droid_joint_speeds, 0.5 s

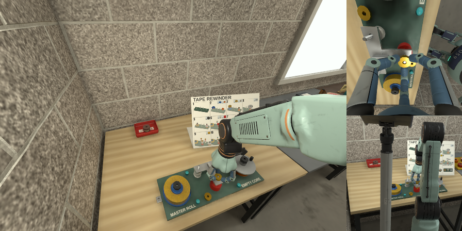R joints 0 4 120 0 46 -167, 365 -2 85, -1 0 -100, -97 22 1, 24, tips 0 -19 146, 18 10 146, -17 10 146. Torso joints 185. Base. Camera 65 205 619, 81 -5 -58, -6 -100 0

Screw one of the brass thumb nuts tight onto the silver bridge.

[0.00, 0.04, 0.02, 0.00, -0.06, 0.24, 0.94, 0.000, 0.000, 0.000, 0.000, 0.000, 0.000, 0.000, 0.000, 0.000, 0.000, 0.000, 0.000, 0.000]
